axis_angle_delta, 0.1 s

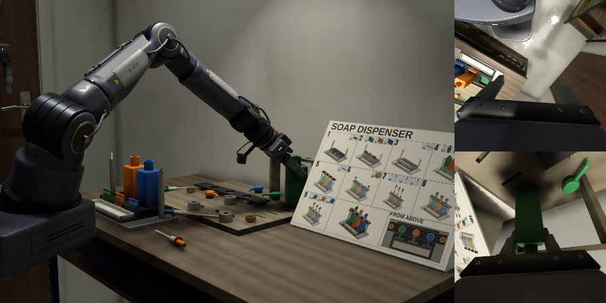R 643 -542 897, 41 -57 -71, 81 59 0, 49. L 311 230 1123, 0 0 -100, 0 100 0, 110. Base. Camera -790 -903 1192, 92 37 -16, 37 -93 0

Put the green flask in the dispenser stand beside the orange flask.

right position: -0.5 0.2 0.2; gripper: 4.5
left position: 0.0 0.0 0.0; rotation: -0.18 -0.98 -0.01 0.1
base: 0.0 0.0 0.0
